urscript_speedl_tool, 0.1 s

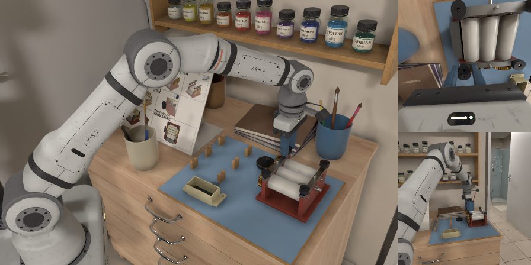R 213 606 777, 0 100 1, -63 1 -78, 32. Camera 722, -4 57 82, 100 7 0

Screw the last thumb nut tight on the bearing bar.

speedl(in_tool([-0.001, 0.000, 0.000, 0.00, 0.05, -2.04]), a=5)
rq_move(180)
